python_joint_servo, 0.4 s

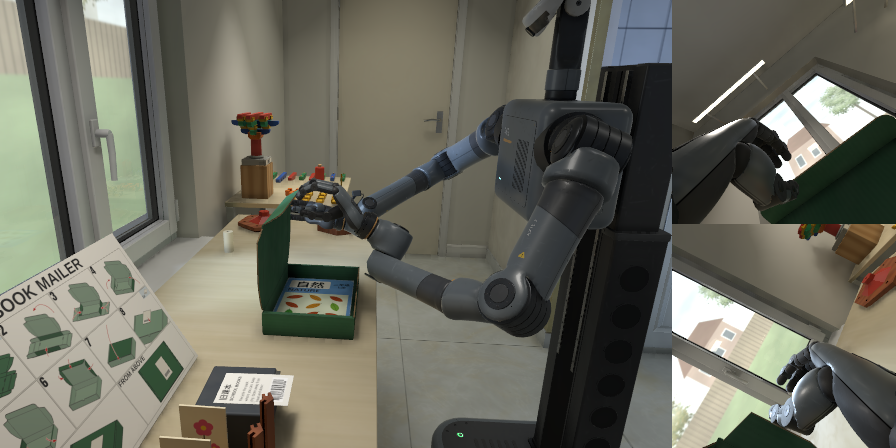R joints 23 61 -50 103 116 44 45, 662 -250 902, 72 66 22, 68 -73 -4, 28, tips 17 24 124, 25 69 125, 6 69 124, -15 69 121. L joints 23 28 -54 95 -92 -61 113, 592 12 983, 99 -3 -13, -13 1 -99, 28, tips 17 -25 124, 26 -69 124, 6 -69 125, -15 -69 121. Torso joints 597. Base. Camera 467 1025 1242, 5 -96 -29, -100 -6 1
right.servo_j([0.406, 1.073, -0.870, 1.795, 2.021, 0.766, 0.784])
right.gripper.move(0.028)
right.move_thumb(0.017, 0.024, 0.124)
right.move_index(0.025, 0.069, 0.125)
right.move_middle(0.006, 0.069, 0.124)
right.move_ring(-0.015, 0.069, 0.121)
left.servo_j([0.406, 0.487, -0.934, 1.662, -1.602, -1.064, 1.971])
left.gripper.move(0.028)
left.move_thumb(0.017, -0.025, 0.124)
left.move_index(0.026, -0.069, 0.124)
left.move_middle(0.006, -0.069, 0.125)
left.move_ring(-0.015, -0.069, 0.121)
torso.move(0.597)
base.move(0.000, 0.000, 0.000)

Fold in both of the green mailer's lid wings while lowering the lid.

right.servo_j([0.406, 1.071, -0.871, 1.793, 2.019, 0.766, 0.785])
right.move_thumb(0.017, 0.024, 0.123)
right.move_ring(-0.014, 0.069, 0.121)
left.servo_j([0.304, 0.452, -0.883, 1.871, -1.258, -1.007, 1.570])
left.move_ring(-0.014, -0.070, 0.121)
base.move(0.000, 0.000, -0.001)
